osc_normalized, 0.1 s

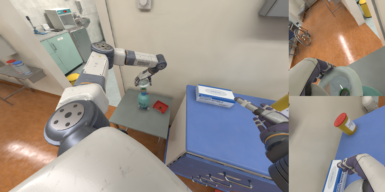R 499 -47 1275, 64 75 -19, 68 -66 -33, 96, tips 15 -12 123, 21 106 124, 4 106 125, -13 107 122, -28 104 102. L 499 479 1040, 0 0 -100, 62 -78 0, 96, tips 15 9 123, 21 -108 123, 4 -99 126, -12 -100 121, -28 -99 105. Base. Head 46 48. Camera 105 57 1530, 46 49 -74, 72 -69 0

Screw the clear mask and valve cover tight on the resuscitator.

[0.000, 0.000, 0.000, 0.000, 0.000, 0.000, -1.00, 0.000, 0.000, 0.000, 0.000, 0.000, 0.000, 0.000, 0.000, 0.000, 0.000, 0.000, 0.000, 0.000, 0.000, 0.000, 0.002, 0.004, 0.002, -0.001, 0.000, -0.289, -0.70, 0.000, -0.017, 0.003, 0.001, 0.029, -0.002, 0.000, 0.022, -0.005, 0.000, 0.027, 0.000, 0.003, 0.018, 0.014, 0.000, 0.000, 0.000, 0.000, 0.000]
